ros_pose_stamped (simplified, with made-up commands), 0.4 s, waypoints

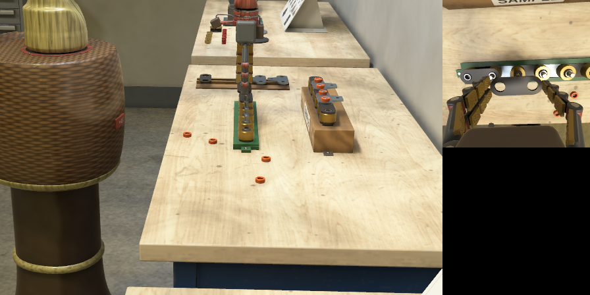R 504 155 108, 0 2 -100, 21 -98 -2, 100. Base. Camera 891 -1743 623, -22 92 -34, 97 23 1
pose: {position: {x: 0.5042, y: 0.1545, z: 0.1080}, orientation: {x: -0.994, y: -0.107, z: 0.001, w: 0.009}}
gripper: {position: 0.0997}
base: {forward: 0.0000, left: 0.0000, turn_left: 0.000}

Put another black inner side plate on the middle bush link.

pose: {position: {x: 0.5181, y: 0.1229, z: 0.0820}, orientation: {x: -0.995, y: -0.104, z: -0.002, w: 0.000}}
gripper: {position: 0.0918}
base: {forward: -0.0002, left: 0.0006, turn_left: 0.000}
